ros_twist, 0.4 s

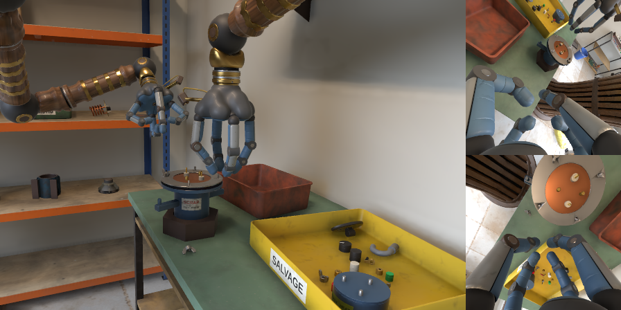R 462 -109 196, 0 0 -100, 96 -28 0, 27, tips 0 -23 179, 23 0 178, 0 24 179, -24 0 179. L 499 291 219, -11 -76 -65, -10 -64 76, 14, tips 0 0 178, 34 0 132, 0 -34 132, -34 0 132. Base. Camera 16 -762 401, 57 79 -22, 82 -58 4

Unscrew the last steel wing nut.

right_twist: {linear: {x: -0.082, y: 0.214, z: 0.018}, angular: {x: -0.01, y: -0.01, z: -0.62}}
right_gripper: {position: 0.027}
right_thumb: {thumb_x: 0.000, thumb_y: 0.000, thumb_z: 0.000}
right_index: {index_x: 0.000, index_y: 0.000, index_z: 0.000}
right_middle: {middle_x: 0.000, middle_y: 0.000, middle_z: 0.000}
right_ring: {ring_x: 0.000, ring_y: 0.000, ring_z: 0.000}
left_twist: {linear: {x: 0.000, y: 0.000, z: 0.000}, angular: {x: 0.00, y: 0.00, z: 0.00}}
left_gripper: {position: 0.014}
left_thumb: {thumb_x: 0.000, thumb_y: 0.000, thumb_z: 0.000}
left_index: {index_x: 0.000, index_y: 0.000, index_z: 0.000}
left_middle: {middle_x: 0.000, middle_y: 0.000, middle_z: 0.000}
left_ring: {ring_x: 0.000, ring_y: 0.000, ring_z: 0.000}
cmd_vel: {linear: {x: 0.000, y: 0.000}, angular: {z: 0.000}}
